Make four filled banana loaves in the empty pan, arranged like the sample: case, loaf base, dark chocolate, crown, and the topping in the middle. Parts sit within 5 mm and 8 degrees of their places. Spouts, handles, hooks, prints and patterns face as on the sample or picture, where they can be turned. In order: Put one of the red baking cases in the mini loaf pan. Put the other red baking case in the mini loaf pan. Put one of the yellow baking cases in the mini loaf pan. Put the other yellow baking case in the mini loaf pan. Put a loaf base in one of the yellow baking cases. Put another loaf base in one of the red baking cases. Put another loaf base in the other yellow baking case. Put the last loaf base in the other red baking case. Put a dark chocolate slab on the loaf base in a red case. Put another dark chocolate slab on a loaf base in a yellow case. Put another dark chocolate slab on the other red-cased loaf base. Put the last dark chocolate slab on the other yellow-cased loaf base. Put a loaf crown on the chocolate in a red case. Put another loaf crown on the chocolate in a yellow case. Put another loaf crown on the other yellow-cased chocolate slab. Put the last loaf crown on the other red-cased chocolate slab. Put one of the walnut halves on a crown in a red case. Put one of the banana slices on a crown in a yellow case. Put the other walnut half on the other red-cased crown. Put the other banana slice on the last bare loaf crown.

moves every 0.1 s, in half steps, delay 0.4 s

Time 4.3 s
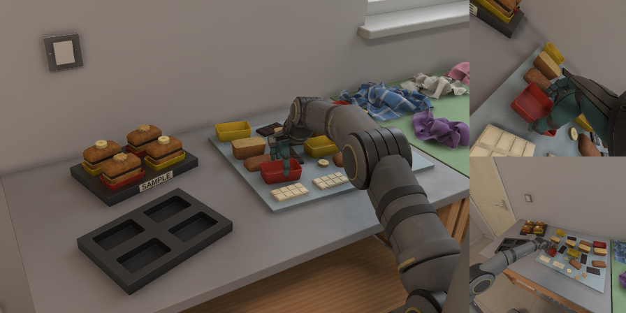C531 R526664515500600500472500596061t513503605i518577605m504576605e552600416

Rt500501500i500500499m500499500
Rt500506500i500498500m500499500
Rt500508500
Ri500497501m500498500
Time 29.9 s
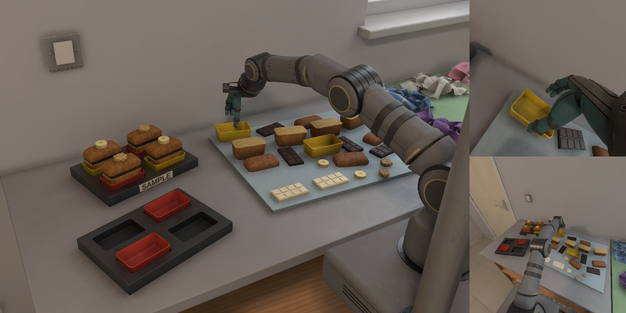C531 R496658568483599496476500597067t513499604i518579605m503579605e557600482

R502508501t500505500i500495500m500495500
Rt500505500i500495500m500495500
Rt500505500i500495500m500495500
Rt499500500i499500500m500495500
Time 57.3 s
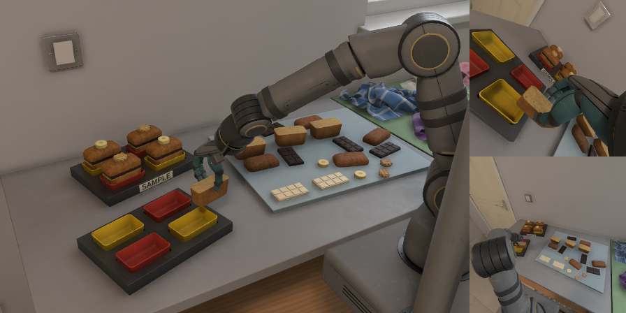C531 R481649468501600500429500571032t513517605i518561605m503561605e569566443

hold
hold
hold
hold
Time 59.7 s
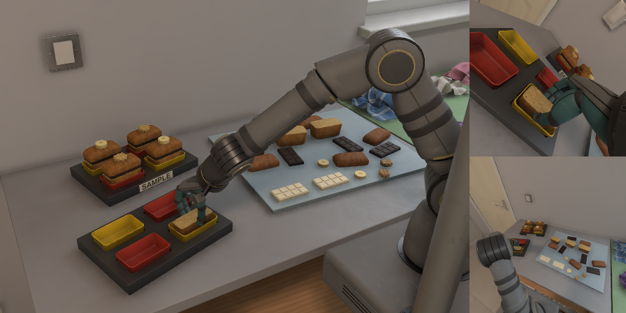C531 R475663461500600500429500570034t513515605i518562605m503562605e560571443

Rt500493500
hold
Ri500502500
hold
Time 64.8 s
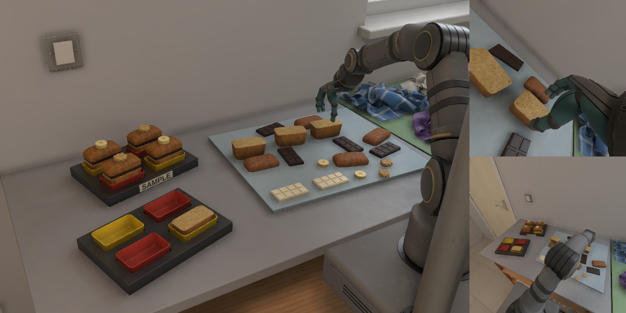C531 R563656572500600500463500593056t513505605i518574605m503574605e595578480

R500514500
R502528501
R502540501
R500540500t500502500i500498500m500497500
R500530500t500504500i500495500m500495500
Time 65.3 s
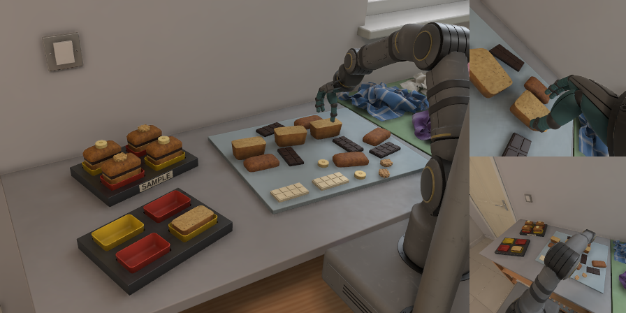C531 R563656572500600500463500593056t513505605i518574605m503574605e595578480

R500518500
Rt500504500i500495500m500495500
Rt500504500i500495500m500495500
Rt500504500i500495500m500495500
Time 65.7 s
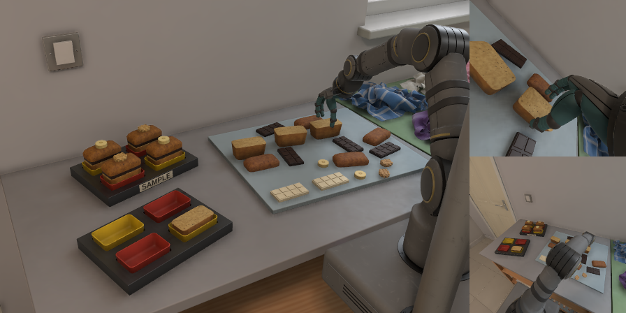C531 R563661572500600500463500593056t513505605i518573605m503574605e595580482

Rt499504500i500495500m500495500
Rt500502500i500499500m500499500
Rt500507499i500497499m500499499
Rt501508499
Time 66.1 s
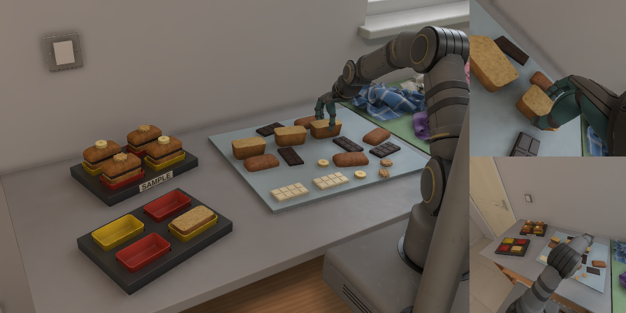C531 R563664572500600500463500593044t513510605i518567605m503567605e595580482

Rt500509499i500495499m500497499
R500490500i500494500m500496500
R500476500
R500452500
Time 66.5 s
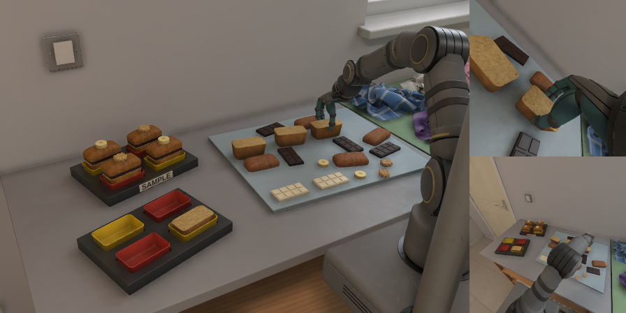C531 R563664572500600500463500593042t513511605i518565605m503566605e595580482

R498430499t501507499
R480422482500498500500t501508499i500495499m500496499
R450432454500496500500
R422452427500492500500
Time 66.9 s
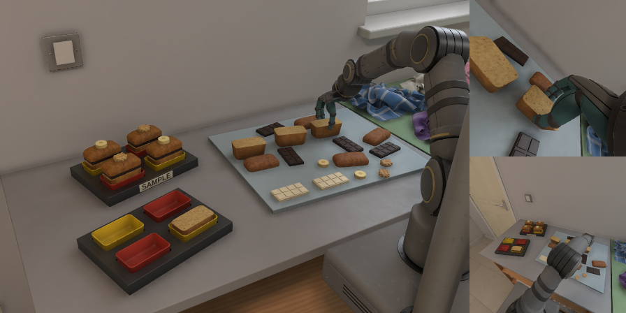C531 R563662572500600500463500593039t513513604i518564605m503565605e595580482

R402470409500492500500
R394484402500490500500
R391492400500488500500t500507500i499495500
R392498398497488501500
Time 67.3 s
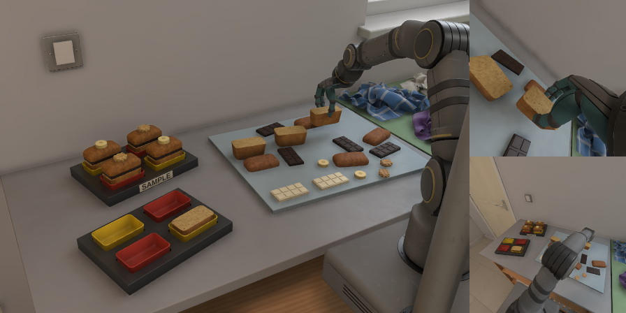C531 R559650569500600500462500592036t513514604i518562605m503563605e593573475

R392500398497486501500t500507499m501497499
R392500398497486501500t501508499i500494499m501496500
R391500400500486500500
R391498400500484500500
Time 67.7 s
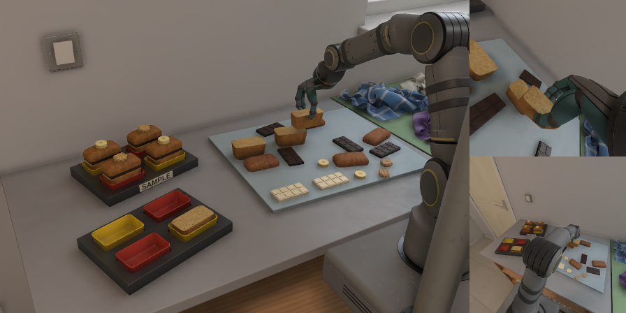C531 R542648553500600501457499590034t513515604i518562605m503562605e587568465

R391498400500484500500
R392498398500484500500
R392500398500484500500
R392500398499484502500
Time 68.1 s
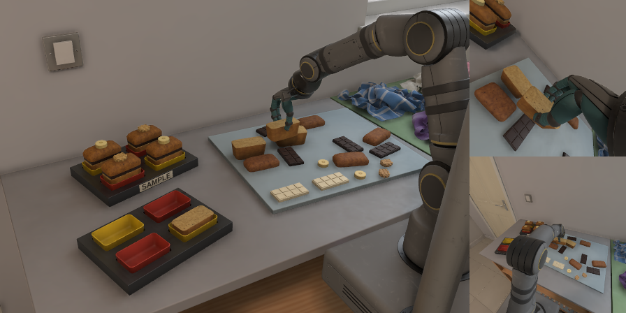C531 R524648536500600500450500587032t513516605i518561605m504561605e581566458

R391500400499486502500e466508488
R391498400499486502500
R392498398500486500500
R392498398500486500500
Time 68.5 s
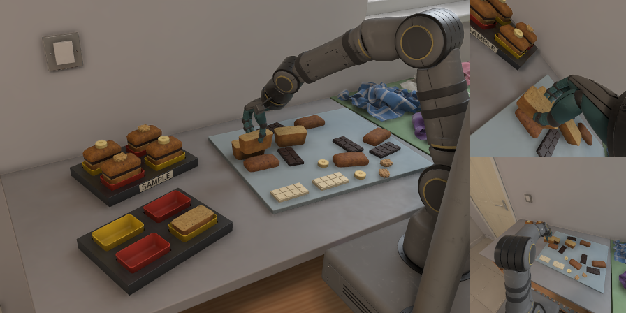C531 R506648519500600500442500582032t514516605i518560605m504561605e576566454

R394500399500488500500
R394502402499488502500
R396508403499490502500
R405514412499492502500
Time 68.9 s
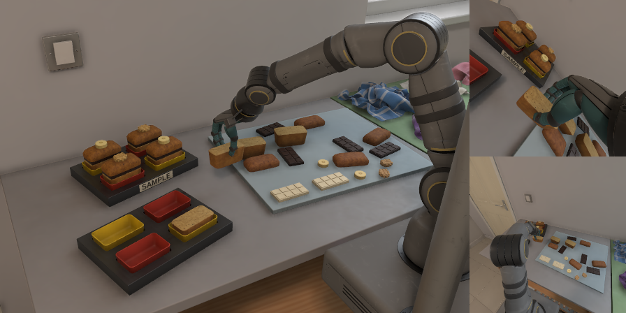C531 R490648505500600500437500577032t514516605i518560605m504561605e571567452

R418520425500494500500
R440524443
R461528462
R480526482
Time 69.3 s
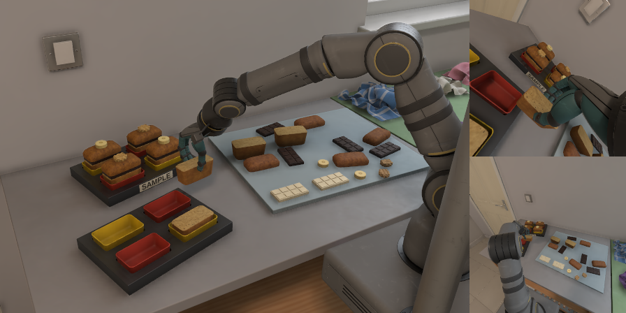C531 R470648487500600500431500573031t514516605i518560605m504561605e559573450

R492516493499498502500
R498506499
hold
hold
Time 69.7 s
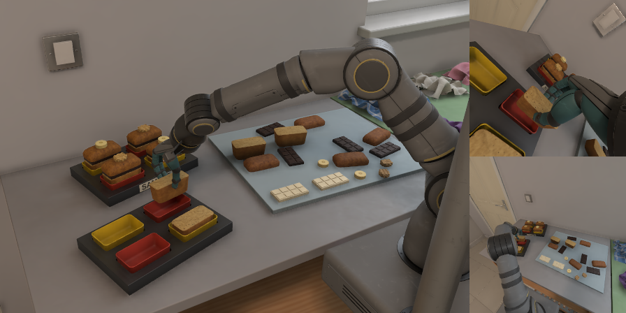C531 R461652478500600500430500571031t514516605i518560605m504561605e554577448

hold
hold
hold
R503498502
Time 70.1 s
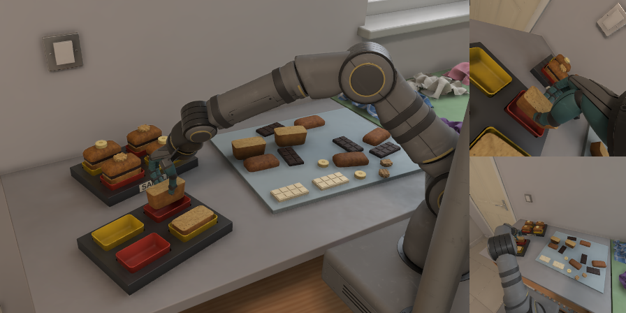C531 R460654477500600500429500571031t514516605i518560605m504561605e552578448

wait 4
R501510503
R501522503500498500500
R501532503
R501536503500496500500
R501536503
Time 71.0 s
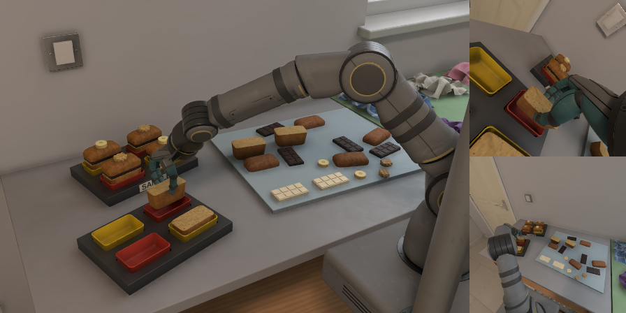C531 R460654477500600500429500571031t514516605i518560605m504561605e552578448

R501532503t500505499i500497499m499498499
R502524501t500502500i500499500m500499500
Rt500499500i500501500m500501500
R500504500t500499500i500502500m501502500
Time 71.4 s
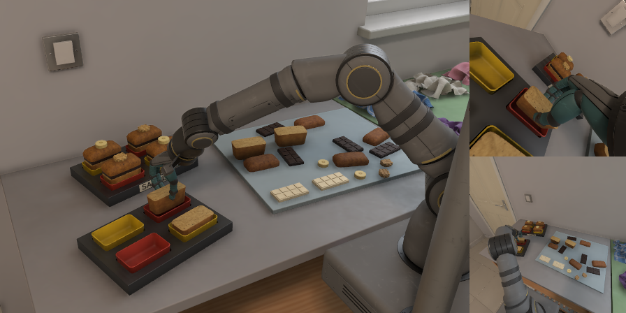C531 R460659477500600500428500570031t514516605i518560605m504561605e551579448

Rt500498500i500502500m500502500
Rt500498500i500503500m500503500
Rt500494500i500506500m500506500
Rt500491500i500510500m500510500
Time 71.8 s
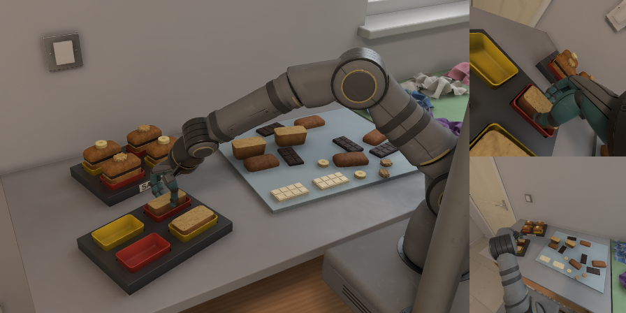C531 R460663477500600500428500569034t513515605i518561605m504561606e550581448

Ri500508500
Rt500496500
hold
hold
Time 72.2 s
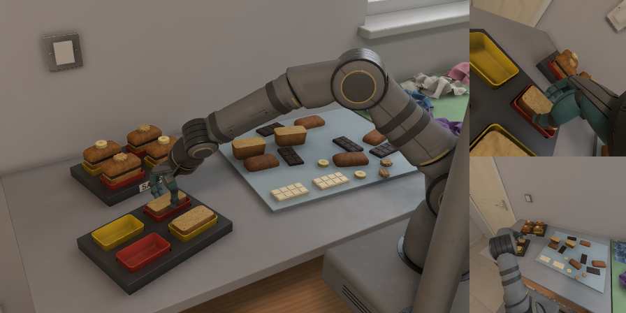C531 R460663477500600500428500569042t513511605i518566605m504566606e549581448

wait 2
R502484501
R504468505t499499500i500501500m500501500
R514452517500504500500
R526444535500508500500
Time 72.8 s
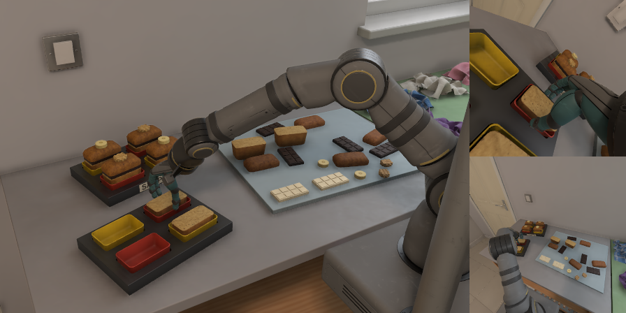C531 R460663477500600500428500569054t513506605i518572605m504573606e549581448

R545450562500512500500
R562458585500516500500
R575472604500520500500
R581482614500524500500
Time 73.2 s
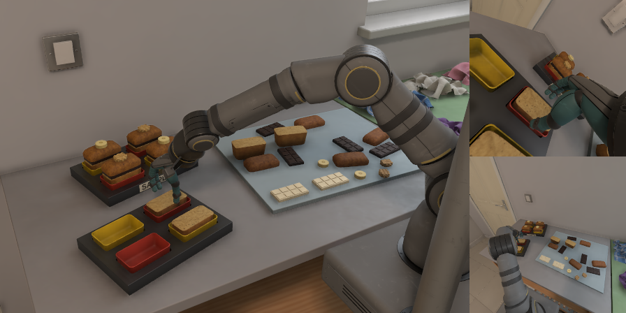C531 R461657479500600500429500570056t513505605i518573605m504574606e552578449

R583490618500528500500
R586496617501530498500
R586498617501530498500
R586500617500530500500
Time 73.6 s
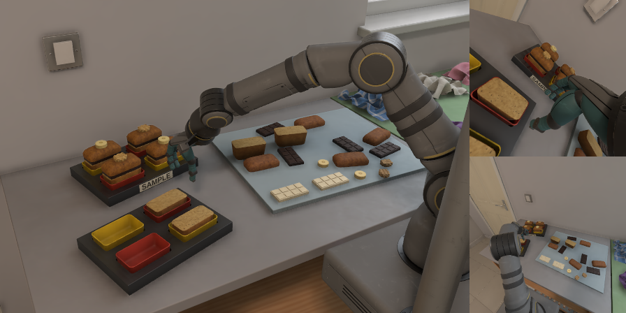C531 R470652492500600500435500576056t512505605i518573605m504574605e557574451

R585500619500528500500
R583500618500526500500
R581502614500524500500
R579506608500520500500
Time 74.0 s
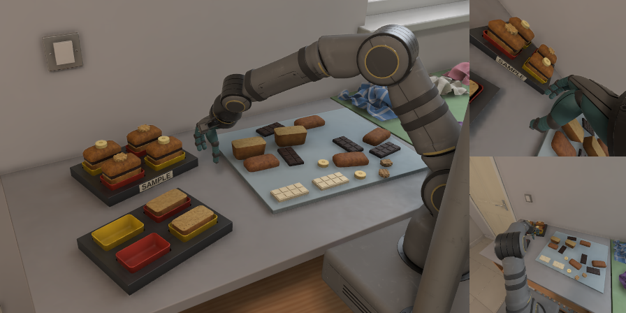C531 R484651510500600500449500586056t512505605i518573605m504574605e562572454

R571510595500516500500
R559512579
R540518555500506500500
R526520535
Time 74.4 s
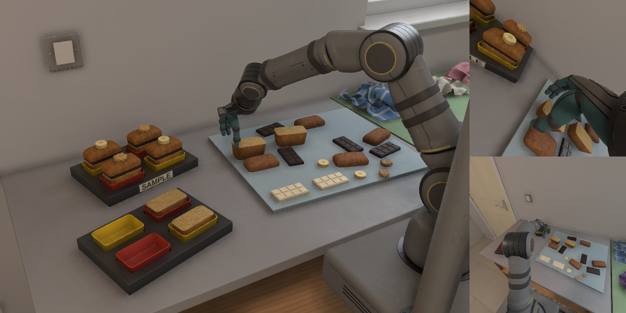C531 R497652529500600500462500592056t512505605i518573605m504574605e565573460

R513516518
R507510508
hold
hold
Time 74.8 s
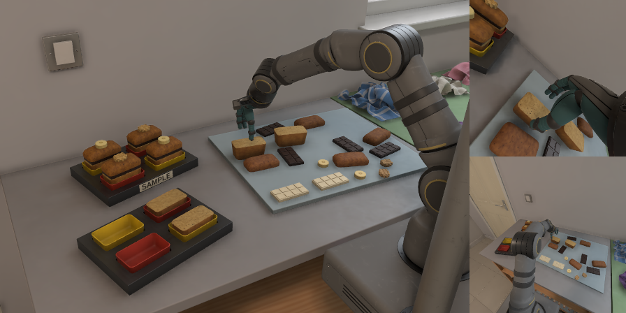C531 R506655542500600500467500594056t512505605i518573605m504574605e567576466

hold
hold
hold
R500500500
hold
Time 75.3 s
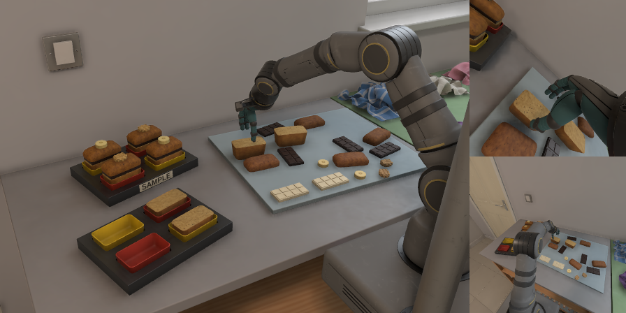C531 R507656543500600500467500595056t512505605i518573605m504574605e567576467

hold
R500514500
R500528500
R500538500
R500538500t500502500i500497500m500497500
R502528501t500504500i500495500m500495500
R502518501
Rt500504500i500495500m500495500
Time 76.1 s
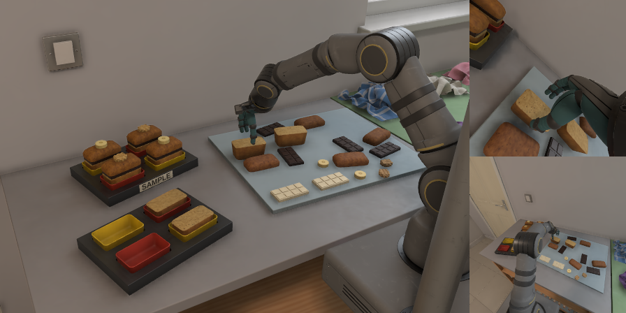C531 R507660543500600500467500595056t512505605i518573605m504574605e565577467

Rt500504500i500495500m500495500
Rt500504500i500495500m500495500
Rt500504500i500495500m500495500
Rt500501500i500499500m500499500
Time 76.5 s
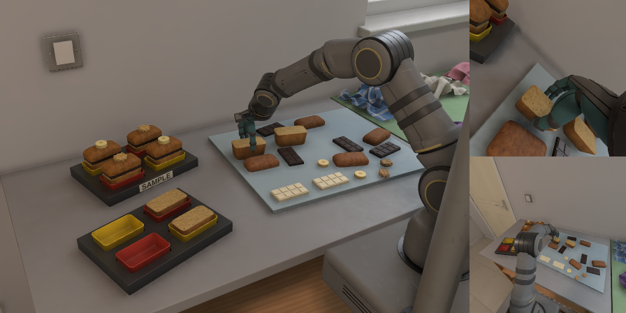C531 R507663543500600500467500595048t513508605i518568605m504569606e564579468

Rt500506499i500497499m500499499
Rt501508499i500497499m500499499
hold
R500492500t501508500i500495500m500496500
R500476500i500494500e512492500
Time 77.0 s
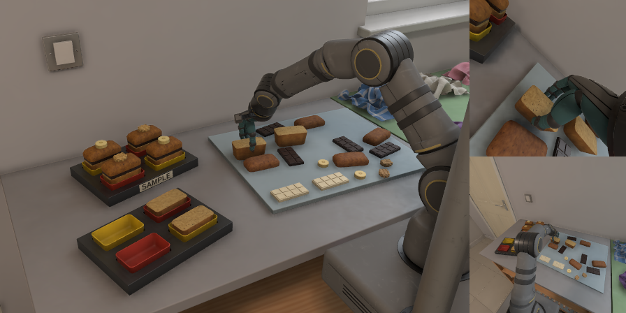C531 R507663543500600500467500595043t513510605i518565605m504565606e564579468

R497456496m500496499e519484495
R494438490500498500500t500507499i499494499m500496499
R478432469500496500500
R454436442500492500500
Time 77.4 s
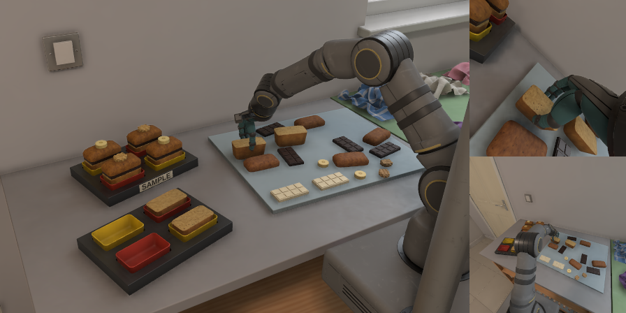C531 R507663543500600500467500595039t513512605i518564605m504564606e564578468

R435450415500490500500
R421466399500486500500
R416480391500484500500t500508499i500495499m500497499
R414490388500484500500
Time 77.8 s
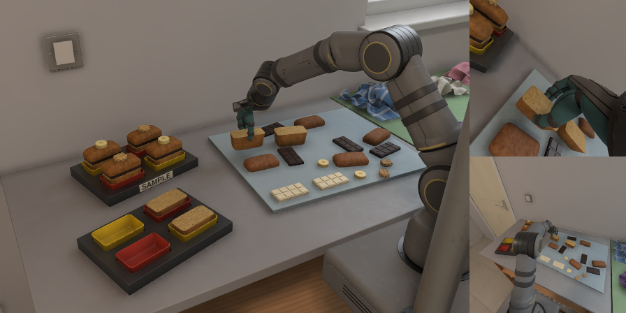C531 R505654540500600500466500594037t513513604i517562605m504563605e567576467

R414496388500482500500
R414498388500482500500
R414500388500480500500
R414500388500480500500
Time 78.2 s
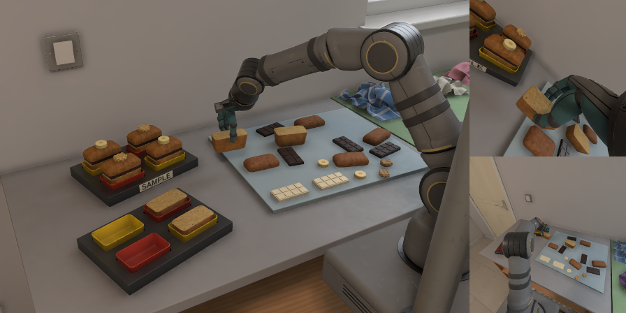C531 R490648522500600500458500591035t513514604i517561605m504562605e564573458

R414498388500480500500
R413498389499478502500
R413498389499480502500i500495500m500497500
R414500388499480502500
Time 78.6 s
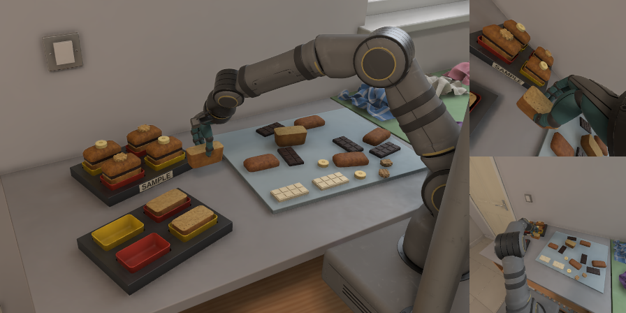C531 R476648503500600500449500586033t513515604i517561605m504561605e559574453

R412498387500482500500
R414500388500482500500
R415502390500484500500
R419504395499486502500
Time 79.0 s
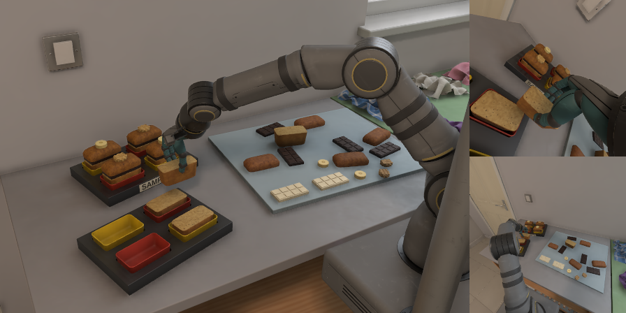C531 R461648485500600500439500579032t513516604i518560605m504561605e553578449

R426510403499490502500t500507499i500495499m500497499
R437514416499492502500
R453522437
R471526461
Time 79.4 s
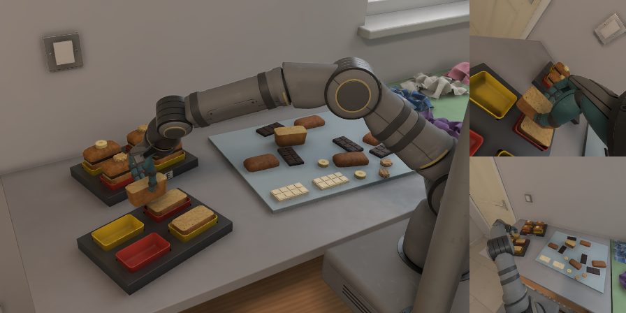C531 R449649469500600500433500574032t513516604i518560605m504560605e546584445

R486524483
R496516495
hold
hold
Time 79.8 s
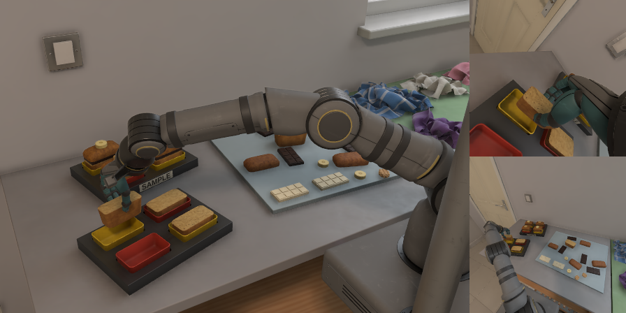C531 R438652455500600500430500571032t512516604i518559605m504560605e537597439

hold
hold
hold
hold
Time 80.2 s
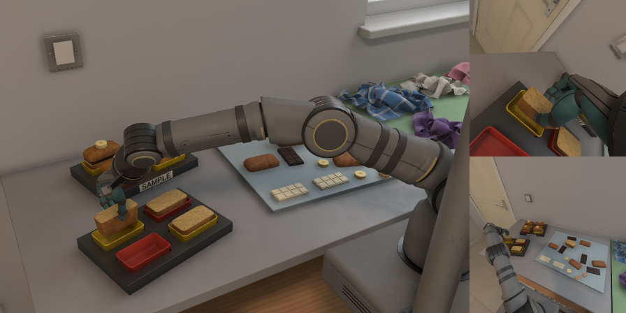C531 R437654454500600500429500571032t512516604i518559605m504560605e536598438

R503498502
hold
hold
R503496504
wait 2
R502498501
R502500501
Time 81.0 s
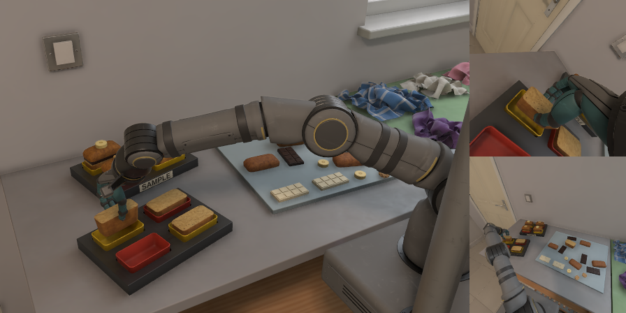C531 R437654454500600500429500571032t512516604i518559605m504560605e536598439

R499510502
R499520502
R499532502
R499536502
R501536503
R502532501t500506499i500496499m500498500
R502524501t500502500i500499500m500499500
